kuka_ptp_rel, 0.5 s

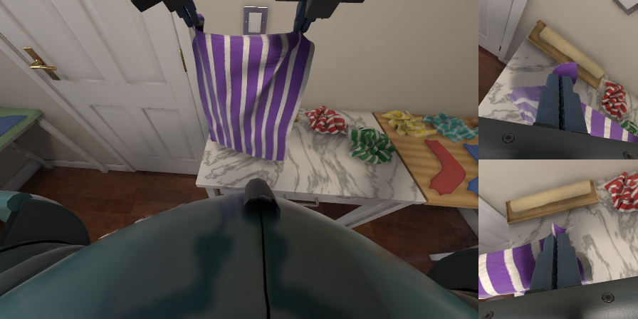R joints 134 29 -97 112 -93 83 -96, 464 -65 1289, 70 0 -71, 0 -100 0, 2. L joints 142 40 -107 117 -91 76 -79, 467 133 1292, 71 -1 -71, 29 -91 31, 2. Torso joints 458. Base. Head 6 54. Camera 101 8 1375, 58 6 -81, 10 -100 0

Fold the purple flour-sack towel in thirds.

R: PTP_REL {A1 0.04, A2 -0.20, A3 0.03, A4 -0.07, A5 0.04, A6 0.07, A7 0.08}
R: GRIP(3.0)
L: PTP_REL {A1 0.04, A2 0.23, A3 -0.01, A4 0.14, A5 -0.01, A6 -0.01, A7 -0.05}
L: GRIP(3.4)
SET_base({forward 0.2, left -0.8, turn_left -0.01})
